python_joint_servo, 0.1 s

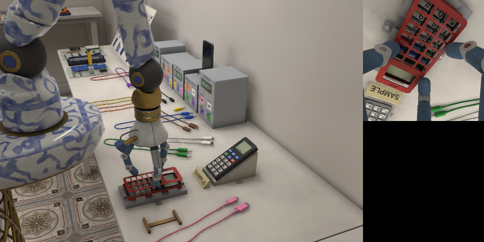R joints 27 28 -7 140 14 13 -138, 303 -163 53, 0 -1 -100, -2 100 -1, 59, tips 0 -40 146, 32 20 146, -30 18 146. Torso joints 591. Base. Camera 91 -881 567, 34 83 -45, 93 -38 0
arm.servo_j([0.467, 0.484, -0.130, 2.447, 0.245, 0.221, -2.411])
arm.gripper.move(0.059)
arm.move_thumb(0.000, -0.040, 0.146)
arm.move_index(0.032, 0.020, 0.146)
arm.move_middle(-0.030, 0.018, 0.146)
torso.move(0.591)
base.move(0.000, 0.000, 0.000)

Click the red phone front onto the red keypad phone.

arm.servo_j([0.486, 0.508, -0.113, 2.446, 0.247, 0.197, -2.421])
arm.gripper.move(0.045)
arm.move_thumb(0.000, -0.035, 0.145)
arm.move_index(0.028, 0.016, 0.145)
arm.move_middle(-0.028, 0.016, 0.145)
